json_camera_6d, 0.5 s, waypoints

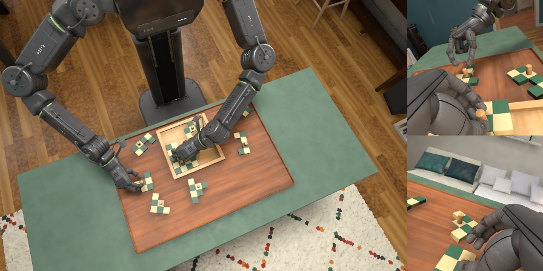R -240 171 943, 47 31 83, 31 82 -48, 22, tips 13 22 105, 19 57 106, 5 57 105, -8 34 55, -18 33 50. L -104 55 982, -43 9 90, 68 -62 39, 8, tips 13 -28 104, 20 -49 105, 6 -48 105, -8 -34 53, -18 -33 49. Base. Camera 1008, 3 -33 -94
{"right": {"position": [-0.240, 0.171, 0.943], "rotation": [0.826, -0.481, -0.293, 0.307, 0.820, -0.483], "gripper": 0.022, "thumb": [0.013, 0.022, 0.105], "index": [0.019, 0.057, 0.106], "middle": [0.005, 0.057, 0.105], "ring": [-0.008, 0.034, 0.055], "little": [-0.018, 0.033, 0.050]}, "left": {"position": [-0.104, 0.055, 0.982], "rotation": [-0.592, -0.781, -0.200, 0.684, -0.618, 0.388], "gripper": 0.008, "thumb": [0.013, -0.028, 0.104], "index": [0.020, -0.049, 0.105], "middle": [0.006, -0.048, 0.105], "ring": [-0.008, -0.034, 0.053], "little": [-0.018, -0.033, 0.049]}, "base": [0.000, 0.000, 0.000]}

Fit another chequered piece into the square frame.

{"right": {"position": [-0.240, 0.170, 0.943], "rotation": [0.826, -0.481, -0.292, 0.307, 0.820, -0.484], "gripper": 0.022, "thumb": [0.013, 0.022, 0.105], "index": [0.019, 0.057, 0.106], "middle": [0.005, 0.057, 0.105], "ring": [-0.008, 0.034, 0.055], "little": [-0.018, 0.033, 0.050]}, "left": {"position": [-0.103, 0.059, 0.992], "rotation": [-0.593, -0.780, -0.199, 0.683, -0.619, 0.387], "gripper": 0.004, "thumb": [0.013, -0.030, 0.104], "index": [0.019, -0.048, 0.105], "middle": [0.006, -0.047, 0.105], "ring": [-0.008, -0.034, 0.053], "little": [-0.018, -0.033, 0.049]}, "base": [0.000, 0.000, 0.000]}
